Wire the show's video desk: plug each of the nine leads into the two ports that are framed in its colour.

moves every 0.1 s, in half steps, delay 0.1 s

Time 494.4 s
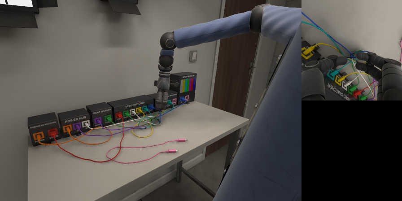C519 R514585464492599493501493400021t500477659i515521660m485521660e624470452

R511498463500430500500
R512500461500432500500
R511500463502432501500e494488498
R512500461502432501500e492484497
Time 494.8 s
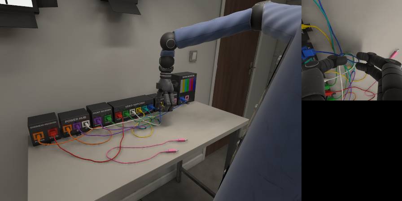C519 R517586457496599491549494413021t500477659i515521660m485521660e623467452

R511498463500432500500
R512500461500432500500
R511500463500432500500
R511500463500432500500e491486498
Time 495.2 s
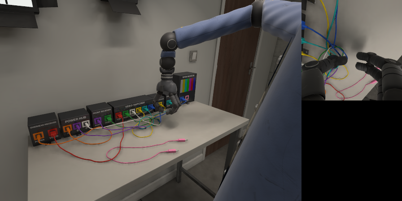C519 R519586450500599490585495448021t500477659i515521660m485521660e622464451

R511498463499432502500e492484497
R511498460499432502500e492484497
R512500461499432502500
R511500463500434500500
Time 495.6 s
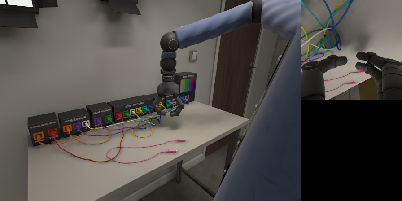C519 R522587442503599490600496495021t500477659i515521660m485521660e620460450

R511500463499434502500
R511498463499432502500e492488497
R511498463499432502500e491484495
R511498460500432500500e487486497
